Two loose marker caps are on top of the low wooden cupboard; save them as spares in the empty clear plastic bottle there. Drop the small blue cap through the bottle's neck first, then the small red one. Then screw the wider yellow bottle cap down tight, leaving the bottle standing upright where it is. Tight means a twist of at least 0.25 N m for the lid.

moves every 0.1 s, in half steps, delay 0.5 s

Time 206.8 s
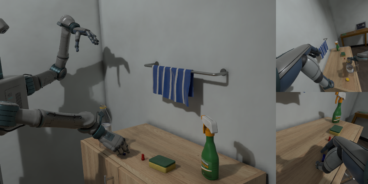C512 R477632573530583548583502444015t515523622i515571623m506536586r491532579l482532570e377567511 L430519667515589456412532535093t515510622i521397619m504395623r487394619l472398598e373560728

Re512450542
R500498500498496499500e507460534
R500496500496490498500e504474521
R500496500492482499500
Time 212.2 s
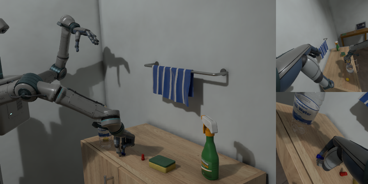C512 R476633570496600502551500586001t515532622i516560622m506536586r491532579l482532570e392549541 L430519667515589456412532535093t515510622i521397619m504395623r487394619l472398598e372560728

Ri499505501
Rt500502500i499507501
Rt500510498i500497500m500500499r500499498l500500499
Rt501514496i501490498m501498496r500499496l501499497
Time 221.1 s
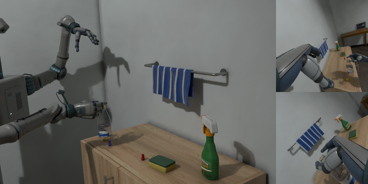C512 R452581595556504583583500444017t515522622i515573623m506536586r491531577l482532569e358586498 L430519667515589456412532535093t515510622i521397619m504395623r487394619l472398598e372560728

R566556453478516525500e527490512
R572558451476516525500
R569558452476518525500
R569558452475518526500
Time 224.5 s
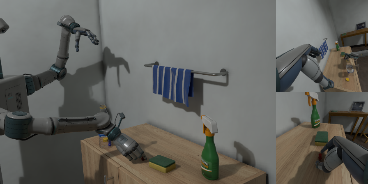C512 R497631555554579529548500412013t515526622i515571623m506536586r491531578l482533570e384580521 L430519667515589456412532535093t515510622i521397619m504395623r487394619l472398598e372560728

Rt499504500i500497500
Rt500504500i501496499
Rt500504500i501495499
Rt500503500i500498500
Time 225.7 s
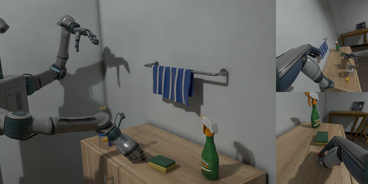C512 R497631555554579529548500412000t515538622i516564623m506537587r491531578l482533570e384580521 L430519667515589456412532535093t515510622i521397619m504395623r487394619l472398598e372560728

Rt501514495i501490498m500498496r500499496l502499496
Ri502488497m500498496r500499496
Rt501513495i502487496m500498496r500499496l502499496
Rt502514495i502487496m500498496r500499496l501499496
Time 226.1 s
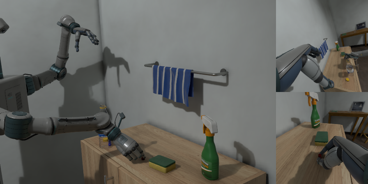C512 R497631555554579529548500412000t515535622i516560622m506537587r491531578l482533570e384580521 L430519667515589456412532535093t515510622i521397619m504395623r487394619l472398598e372560728

Rm500498496r500499496l501499496
Rm500499496r500499496l501499496
Rm500499496r500499496l501500496
R500498500m500499496r500499496
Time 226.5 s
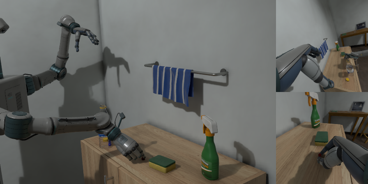C512 R497631555554579529548500412000t515538622i516559622m506535584r492531575l483531567e384580521 L430519667515589456412532535093t515510622i521397619m504395623r487394619l472398598e372560728

R502484501500498500500m500499496r500499496e497500497
R500464500500496500500m501499496r500500496l500500498e497492492
R492442503500496500500m501499496r500500496l500501498e492476483
R484424511500494500500e493464482
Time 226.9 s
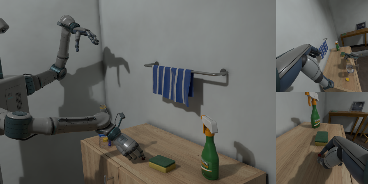C512 R497631555554579529548500412000t515538622i516559622m506533579r492529571l483530562e384580521 L430519667515589456412532535093t515510622i521397619m504395623r487394619l472398598e372560728

R468420523499490502500m500500497r500500497e485460474
R453420532499490502500e483460473
R445424537499490502500e480464472
R441424540499490502500
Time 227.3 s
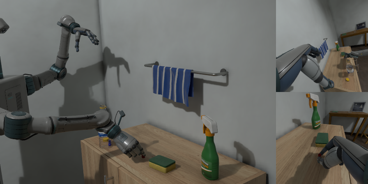C512 R498628555554579530549500413000t515538622i516559622m507532575r492528567l484530558e384580520 L430519667515589456412532535093t515510622i521397619m504395623r487394619l472398598e372560728

R439426541499490502500
R438428543499490502500
R437434545499490502500
R434438546499490502500
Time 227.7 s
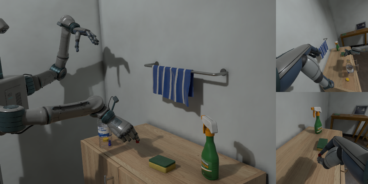C512 R491611559551579533554500416000t515538622i516559622m507532571r492528565l483531556e381572515 L430519667515589456412532535093t515510622i521397619m504395623r487394619l472398598e372560728

R429444548499490502500e486472492
R425452552499490502500e491478496
R421458555501490503500
R422464553501492503500
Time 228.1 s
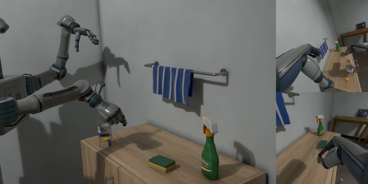C512 R477594568549580536560499420000t515538622i516559622m507532571r492528564l483531556e376563510 L430519667515589456412532535093t515510622i521397619m504395623r487394619l472398598e372560728

R427470551499492502500
R434476547499492502500
R446482538499494502500
R465488526499496502500
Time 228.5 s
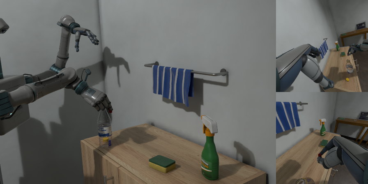C512 R462582579546580539565499424000t515538622i516559622m507532571r492528564l483531556e374556508 L430519667515589456412532535093t515510622i521397619m504395623r487394619l472398598e372560728

R481494514
hold
hold
hold
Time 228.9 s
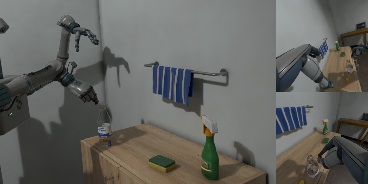C512 R445575590543580541570499428000t515538622i516559622m507532571r492528564l483531556e372550509 L430519667515589456412532535093t515510622i521397619m504395623r487394619l472398598e372560728

R518502504500498500500
R537504510
R549508513e524514519
R549510513
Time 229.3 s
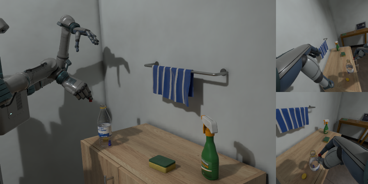C512 R440573593542581542571500430000t515538622i516559622m507532571r492528564l483531556e372547510 L430519667515589456412532535093t515510622i521397619m504395623r487394619l472398598e372560728

R540508509502500501500
R525506507
R514510504
R508516501
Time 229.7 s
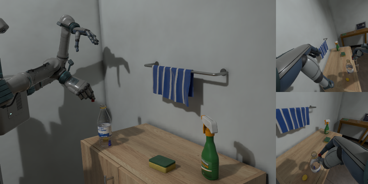C512 R444574594541581542572500430000t515538622i516559622m507532571r492528564l483531556e374548512 L430519667515589456412532535093t515510622i521397619m504395623r487394619l472398598e372560728

R504520500
R500520500
hold
R500502500
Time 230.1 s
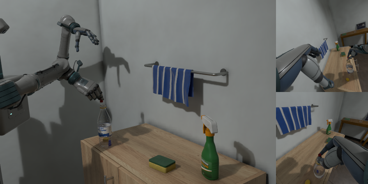C512 R453575596540581542572501430000t515538622i516559622m507532571r492528564l483531556e378550516 L430519667515589456412532535093t515510622i521397619m504395623r487394619l472398598e373560728

hold
hold
Rt501510496i501490497m500500499
Rt500503499i500497499r500500499
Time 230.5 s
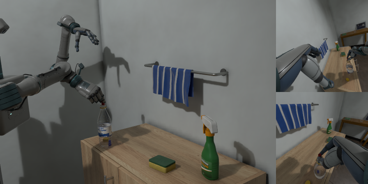C512 R454579597541581542572501430000t515538622i516559622m507532571r492528564l483531556e379552516 L430519667515589456412532535093t515510622i521397619m504395623r487394619l472398598e373560728

Rt500499500i500501500m500500501r500501500
Rt500497500i500503501m500500501r499500500
Rt500495500i499504501r500500499
Rt500481500i499518501m500501503r500500503l500500506
Rt500480500m499502510l500499507
Rt500485500i500511500m499502508r499502509l499500506
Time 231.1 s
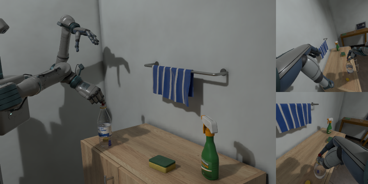C512 R454580596541581542572500430000t515538622i516560622m507532570r492528564l483531556e379552516 L430519667515589456412532535093t515510622i521397619m504395623r487394619l472398598e373560728

Ri500503500m500501504l499501509
Rm500501503r499502506
R496498498m500501503r500501503l500501502
R485492495501504498500m500502504r500501503l500501502
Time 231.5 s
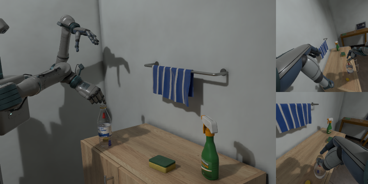C512 R454580597541581542572500430004t515531622i515567623m507532572r492529566l483531557e379552516 L430519667515589456412532535093t515510622i521397619m504395623r487394619l472398598e373560728

R467486490501512498500m500501503l500501502
R444490489501520498500m500501503l500501503
R425502496502526496500
R425536513500532496500m500501502e514476528
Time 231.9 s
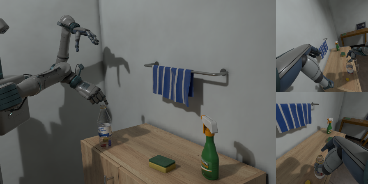C512 R454580597541581542572500430026t515516622i515579623m507534580r491531575l482531567e379552516 L430519667515589456412532535093t515510622i521397619m504395623r487394619l472398598e373560728

R436570531500532496500m500501502
R456590546501532498500
R472594553501532498500
R493592560502532496500
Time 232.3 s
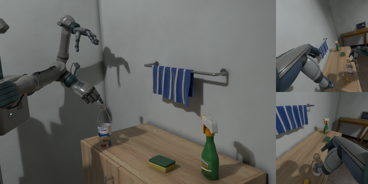C512 R447578595545580540566500425027t515516622i515579623m507536584r491532578l482532569e377549514 L430519667515589456412532535093t515510622i521397619m504395623r487394619l472398598e373560728

R513586565502532496500
R530580567502530496500
R538576567502528496500
R543572556501524498500
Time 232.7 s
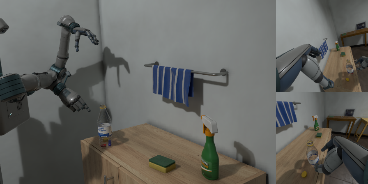C512 R434590600556578529546499411027t515516622i515579623m507537586r491532578l482533570e383545525 L430519667515589456412532535093t515510622i521397619m504395623r487394619l472398598e372560728

R544566543503518499500e511566570
R537550525503508499500
R529536508
R517518501
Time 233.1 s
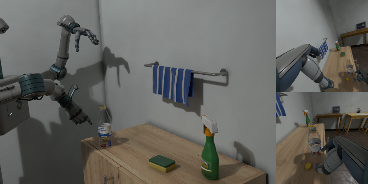C512 R436609613564575515523499403027t515516622i515579623m507537587r491532578l482533570e394550550 L430519667515589456412532535093t515510622i521397619m504395623r487394619l472398598e373560728

R505506498
hold
hold
hold
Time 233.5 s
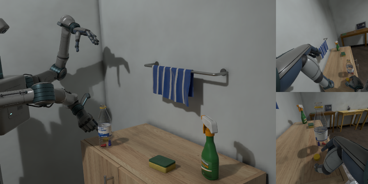C512 R445623622567574506509500400027t515516622i515579623m507537587r491532578l482533570e396562567 L430519668515589456412532535093t515510622i521397619m504395623r487394619l472398598e373560728

hold
hold
hold
hold
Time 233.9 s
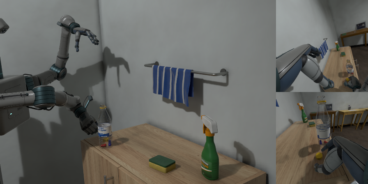C512 R447626622567574507510500400027t515516622i515579623m507537587r491532578l482533570e396565567 L430519667515589456412532535093t515510622i521397619m504395623r487394619l472398598e372560728

hold
R509508489
R518516479
R521524476
R518528479
R509530489
R503524497
R500514500
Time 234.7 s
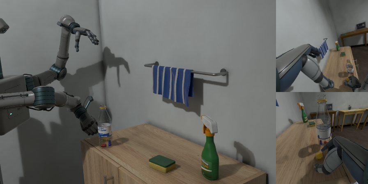C512 R449627621567574507510500400027t515516622i515579623m507537587r491532578l482533570e397565566 L430519667515589456412532535093t515510622i521397619m504395623r487394619l472398598e372560728

hold
R500502500
hold
hold
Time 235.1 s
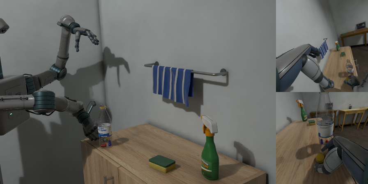C512 R452633618567574507510500400027t515516622i515579623m507537587r491532578l482533570e397569563 L430519667515589456412532535093t515510622i521397619m504395623r487394619l472398598e372560728

Rt498501500
hold
hold
hold
Rt498504500i500502500
Rt499504500i500501500
Ri500501500
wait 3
Rt499500499i500502500
Rt499505499i500497500m500499498r500499497l501499499
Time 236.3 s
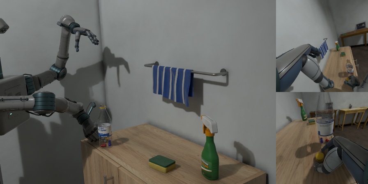C512 R452634618567574507510500401025t516518622i515580623m507537587r491532578l482533570e397570563 L430519667515589456412532535093t515510622i521397619m504395623r487394619l472398598e372560728

Rt500511498i501491500m500498496r500499496l501499496
Rt500514497i501487500m500498496r500499496l502499496
Rt500515497i501485498m500498496r500499496l502500496
Rt500513498i501487498m500498496r500499496l502500496
Rm500498496r500499496l501499496
Rt501512497i501488498m500499496r500499496l501499496
Rt500513496m500499496r500499496l500499496
Ri501487498m500499496r500499496
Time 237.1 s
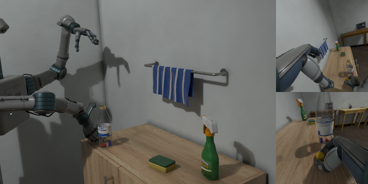C512 R452634618567574507510500400010t516528620i516571623m507535583r491531575l483531566e397570563 L430519667515589456412532535093t515510622i521397619m504395623r487394619l472398598e372560728

Rt501513496m500499496r500499496l500500498
R500500500m500499496r500500496l500501498 Lt500495500i500504501m500505500r500505500l500503502
R496488505500494500500i502486497m500500496r500500496 L509508493498504504500t500490502m500503501
R490474509500488500500 L519516486497508507500t500497500i500502501m500503500r500503500l500502501e500500500
R480458506500480500500m500500497r500500497 L532526477495514511500t500490501i500503501m500503500r500501500l500501501e503494497
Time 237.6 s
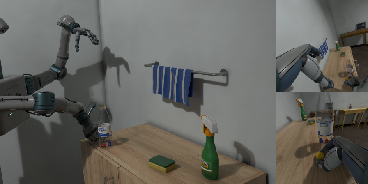C512 R452634618567574507510500401007t516530621i515571623m507533577r492529570l484530559e397570564 L430519667515589456412532535093t515510622i521397619m504395623r487394619l472398598e372560728

R471446501500472500500 L541534470493520516500t501475500i500511502m500508500e511498494
R462444481500466500500 L549544462489522519500t500500499i500499500m500500499e520496489
R455446463500462500500 L556552457489524521500t500510498i500497499e523496486
R448448449500462500500 L557558455486524522500m500496500e532498481
R449450443500462500500 L558562453485522524500t500508499m500499500e538506477
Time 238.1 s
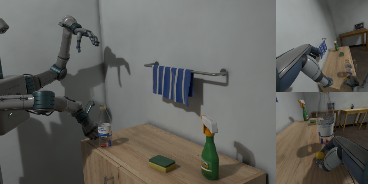C512 R451631619566574510514500401007t516530621i515570623m507532572r492529565l483531557e397568562 L432521666511589455412530538089t515503623i521400620m504398623r488399620l472401600e373560728

R449452441501462498500 L557568455483520523500
R453454442500462500500e431498374 L553572453483518523500
R463452445499462502500e416510378 L549576454483516523500
R477450448500464500500e406516389 L549578454483514523500
